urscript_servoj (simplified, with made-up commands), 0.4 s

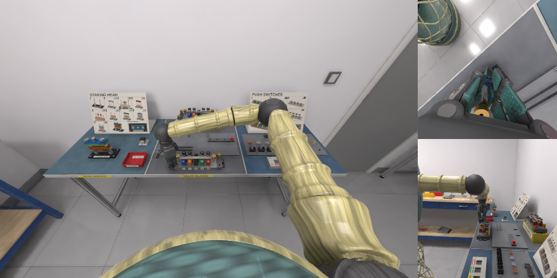R joints 92 18 76 102 -92 -77 -29, 668 111 41, 1 0 -100, 92 39 1, 13. Torso joints 685. Head -10 42. Camera 133 -14 683, 73 -13 -67, -17 -99 0
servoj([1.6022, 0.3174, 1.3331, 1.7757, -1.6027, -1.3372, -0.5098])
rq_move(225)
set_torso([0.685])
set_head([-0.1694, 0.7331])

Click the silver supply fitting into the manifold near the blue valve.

servoj([1.6017, 0.3172, 1.3325, 1.7740, -1.6022, -1.3364, -0.5114])
rq_move(193)
